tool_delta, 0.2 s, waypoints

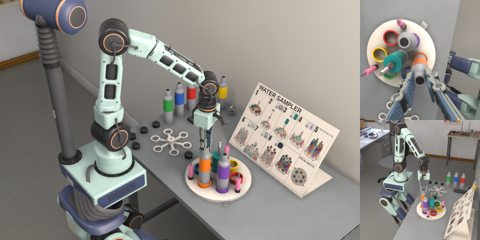R 94 1064 1271, 0 100 0, -48 0 -88, 24. Base. Camera 1264, 0 59 81, 100 0 0

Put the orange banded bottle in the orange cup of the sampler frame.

R500500510500500500477 B500500500
